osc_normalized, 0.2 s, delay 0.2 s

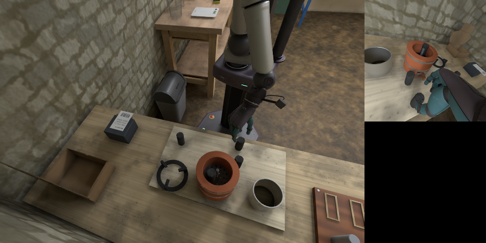R 415 188 947, 11 22 -97, 90 -45 0, 34, tips 15 13 125, 15 80 125, 6 43 74, -10 40 66, -21 40 59. Camera 832 246 1600, -44 -39 -81, -55 83 -10

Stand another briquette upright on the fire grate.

[0.003, 0.001, -0.005, 0.000, 0.000, 0.000, 0.30, 0.000, 0.000, 0.000, 0.000, 0.000, 0.000, 0.000, 0.000, 0.000, 0.000, 0.000, 0.000, 0.000, 0.000, 0.000]
